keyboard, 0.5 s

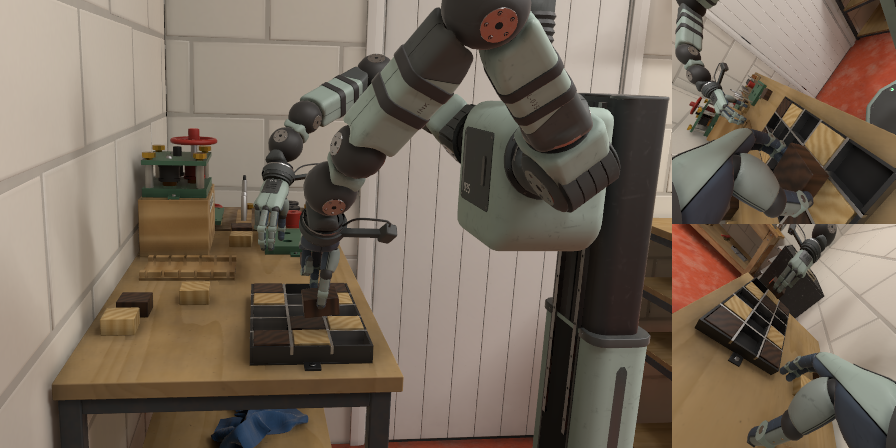R -109 313 1247, -1 100 -1, -24 -1 -97, 70, tips 13 -2 105, 20 80 106, 5 81 106, -8 34 55. L -14 317 942, -8 100 0, 10 0 -100, 47, tips 13 -9 104, 20 -69 105, 6 -69 105, -9 -36 47. Base. Camera 404, 1 22 98, 100 -3 0

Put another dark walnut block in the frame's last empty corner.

R> a55 f1 w103 e21 x1 L> d42 f20 s18 q1 l1 x15
